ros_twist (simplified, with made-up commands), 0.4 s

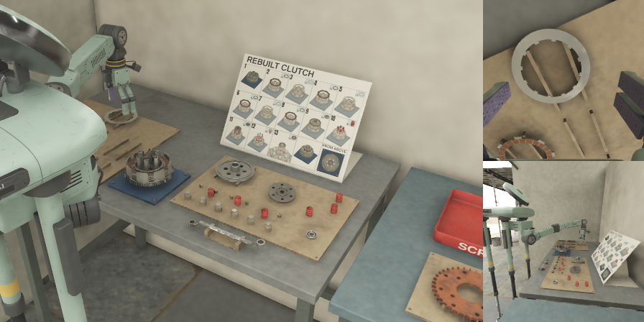R 740 428 56, -1 -2 -100, -27 -96 2, 120. Base. Camera -301 -855 856, 68 50 -53, 61 -79 3

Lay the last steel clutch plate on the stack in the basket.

twist: {linear: {x: 0.015, y: 0.028, z: -0.057}, angular: {x: 0.00, y: 0.00, z: 0.00}}
gripper: {position: 0.120}
cmd_vel: {linear: {x: 0.000, y: 0.000}, angular: {z: 0.000}}
